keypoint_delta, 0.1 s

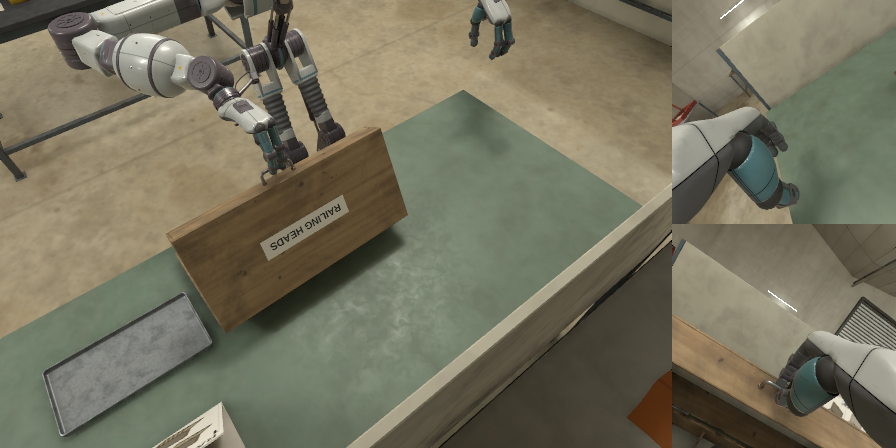R -168 736 748, 32 85 -43, 51 -53 -67, 2, tips 21 46 153, 29 68 154, 5 68 155. L 419 755 1238, -1 100 0, -59 0 81, 60, tips 21 -18 153, 30 -98 155, 6 -99 155. Base. Camera 1056, -3 79 61, 100 4 0

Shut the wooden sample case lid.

R500497503503497498498502505t504526490i500484493m501492496 L500500502501499499501499499t500500500i500501500m500500500 B500500500
